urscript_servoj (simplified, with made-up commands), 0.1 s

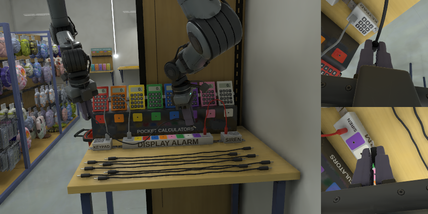R joints 21 23 -62 91 -37 -67 -21, 394 -62 913, 30 0 -96, -83 -50 -26, 10. L joints 26 42 -114 125 -3 -92 18, 93 161 955, 21 19 -96, -98 5 -20, 10. Torso joints 669. Base. Camera -306 -734 1185, 62 75 -22, 76 -65 -4
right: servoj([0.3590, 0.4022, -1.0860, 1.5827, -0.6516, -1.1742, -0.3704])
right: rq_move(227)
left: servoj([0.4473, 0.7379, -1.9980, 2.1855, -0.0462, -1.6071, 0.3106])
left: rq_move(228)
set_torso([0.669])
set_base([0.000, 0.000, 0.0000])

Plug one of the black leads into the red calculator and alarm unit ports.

right: servoj([0.2529, 0.3773, -0.9477, 1.6421, -0.7363, -1.1552, -0.2877])
right: rq_move(255)
left: servoj([0.5153, 0.7216, -2.0719, 2.2006, -0.1093, -1.6251, 0.3236])
left: rq_move(255)
set_base([0.000, 0.000, -0.0001])
